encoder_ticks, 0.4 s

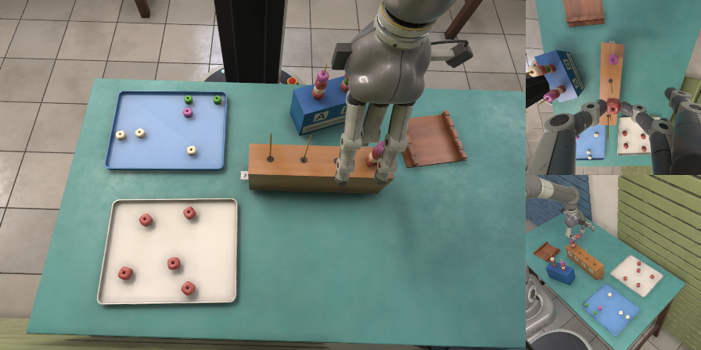R joints -46 23 -15 107 -9 57 4, 501 290 1065, 5 1 -100, 98 17 5, 19, tips 0 -22 175, 30 94 176, 0 20 177, -30 97 176. Torso joints 828. Base. Camera 797 184 1512, -36 -5 -93, -17 98 1
1523,2309,1880,3260,1946,2694,2093,19,0,-22,175,30,94,176,0,20,177,-30,97,176,828,0,0,2048

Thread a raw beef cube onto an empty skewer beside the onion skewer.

1524,2333,1887,3264,1964,2661,2102,4,0,-15,173,30,94,176,0,10,173,-30,97,176,828,0,0,2048
